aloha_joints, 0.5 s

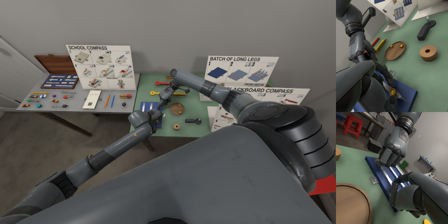R joints 28 41 -37 76 96 -72 -85, 516 -181 20, -2 15 -99, -13 98 15, 0, tips 35 77 94, 29 110 121, 6 40 65, -13 38 59. L joints 25 27 -71 103 17 -50 25, 411 -80 23, -1 1 -100, -56 83 1, 8, tips 17 -29 108, 25 -64 109, 6 -44 75, -13 -40 66. Torso joints 739. Base. Head -24 61. Camera 108 -26 696, 44 -19 -88, -40 -92 0
[0.432, 0.476, -1.244, 1.797, 0.301, -0.878, 0.438, 0.09, 0.017, -0.029, 0.108, 0.025, -0.064, 0.109, 0.006, -0.044, 0.075, -0.013, -0.040, 0.066, 0.484, 0.708, -0.638, 1.329, 1.674, -1.254, -1.484, 0.00, 0.035, 0.077, 0.094, 0.029, 0.110, 0.121, 0.006, 0.040, 0.065, -0.013, 0.038, 0.059, 0.739, 0.000, 0.000, 0.000, -0.413, 1.073]

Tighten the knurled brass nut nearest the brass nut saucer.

[0.416, 0.469, -1.243, 1.796, 0.255, -0.881, 0.459, 0.02, 0.017, -0.033, 0.108, 0.024, -0.058, 0.109, 0.006, -0.044, 0.075, -0.013, -0.041, 0.066, 0.484, 0.708, -0.645, 1.330, 1.662, -1.249, -1.481, 0.00, 0.035, 0.077, 0.094, 0.029, 0.106, 0.122, 0.006, 0.040, 0.065, -0.013, 0.038, 0.059, 0.739, 0.000, 0.000, 0.000, -0.412, 1.073]
